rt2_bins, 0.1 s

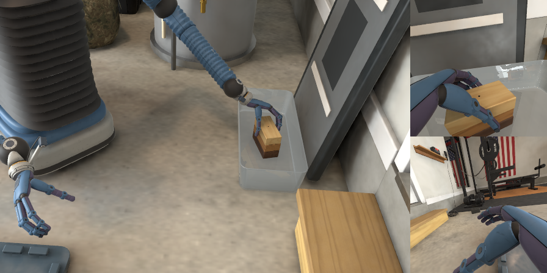R 719 -261 308, 77 39 -50, 55 -80 23, 116, tips 15 -27 139, 23 111 142, 6 111 142, -11 112 137. L 696 674 103, 60 -18 -78, -47 -87 -16, 81, tips 15 9 143, 23 -88 142, 6 -87 143, -10 -86 138. Camera 1478 -483 1191, -54 54 -64, 67 74 5

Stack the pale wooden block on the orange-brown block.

0 128 128 128 128 128 128 0 128 128 128 128 128 128 128 128 128 128 128 128 128 127 133 128 128 128 35 128 136 126 128 121 128 128 121 127 128 123 128
